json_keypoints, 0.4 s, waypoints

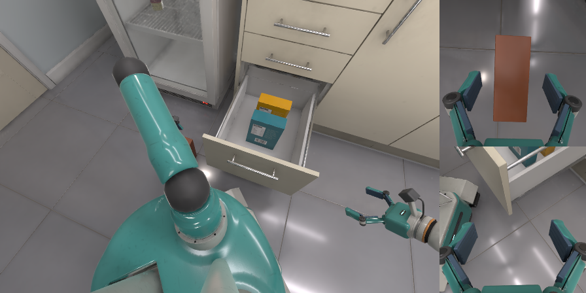R 527 -3 454, -17 72 -67, 98 22 -1, 96. L 76 591 241, 32 -32 -89, -70 -71 0, 84. Camera 86 59 1034, 19 43 -88, 92 -40 0
{"right": {"points": [546.7, -89.5, 534.7, 470.2, -15.4, 454.6, 583.3, 10.0, 454.0]}, "left": {"points": [37.6, 629.8, 347.4, 39.9, 554.4, 240.7, 112.6, 628.2, 240.5]}}

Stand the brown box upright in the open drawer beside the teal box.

{"right": {"points": [546.8, -89.3, 534.7, 470.2, -15.3, 454.5, 583.4, 10.2, 454.0]}, "left": {"points": [36.9, 630.5, 276.3, 39.2, 555.3, 169.5, 111.8, 629.0, 169.3]}}
